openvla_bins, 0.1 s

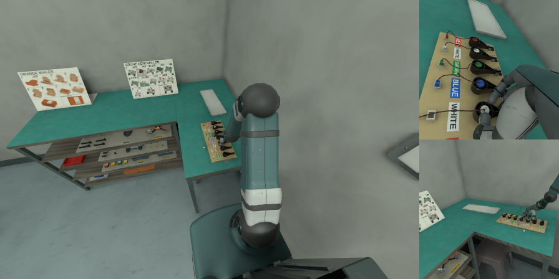R 76 17 938, -28 59 76, 31 -69 66, 10, tips 17 29 107, 18 63 108, 7 44 68. Base. Head -14 49. Camera 746, 0 -66 -75

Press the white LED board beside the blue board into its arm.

128 128 128 128 128 128 26 128 128 128 128 128 128 128 128 130 128 128 128 128 128
